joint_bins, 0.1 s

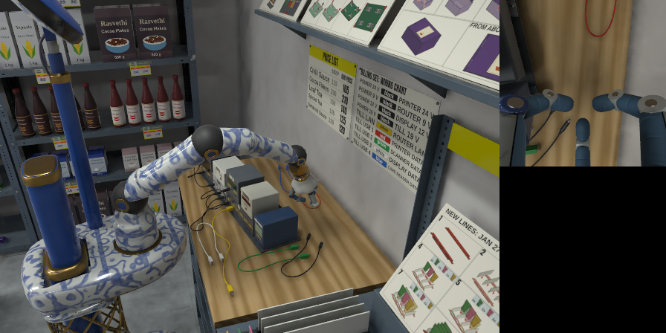R joints 39 48 40 81 -20 39 34, 684 -91 987, 39 18 -90, 77 -60 22, 27, tips 0 -21 133, 19 11 133, -18 11 133. Torso joints 568. Base. Camera -45 -1135 1790, 37 80 -46, 90 -43 -2

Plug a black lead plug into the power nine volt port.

133 136 129 118 127 137 113 48 128 128 128 128 128 128 128 128 128 128 128 128 128
